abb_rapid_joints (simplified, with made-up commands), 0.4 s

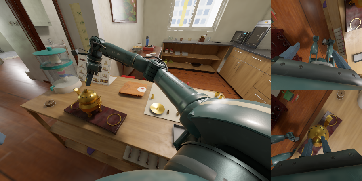R joints 90 24 -69 59 -82 87 -43, 612 -103 259, 9 46 -89, 98 -19 0, 29. L joints 107 43 -64 119 -59 115 -94, 314 160 355, 0 0 -100, 0 -100 0, 110. Torso joints 336. Base. Head -37 36. Camera 99 -53 519, 65 -49 -59, -60 -80 0
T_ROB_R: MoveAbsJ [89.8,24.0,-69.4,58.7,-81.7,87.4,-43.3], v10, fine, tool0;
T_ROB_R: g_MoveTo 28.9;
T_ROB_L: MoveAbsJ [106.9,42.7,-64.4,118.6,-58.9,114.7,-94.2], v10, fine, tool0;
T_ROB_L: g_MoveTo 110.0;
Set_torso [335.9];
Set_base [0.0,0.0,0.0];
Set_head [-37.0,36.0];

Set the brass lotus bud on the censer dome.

T_ROB_R: MoveAbsJ [89.8,23.0,-69.5,58.1,-81.8,87.0,-43.1], v10, fine, tool0;
T_ROB_R: g_MoveTo 22.3;
T_ROB_L: MoveAbsJ [106.8,42.8,-64.3,118.6,-58.9,114.6,-94.2], v10, fine, tool0;
Set_base [-0.1,-0.1,0.0];
Set_head [-36.9,36.1];
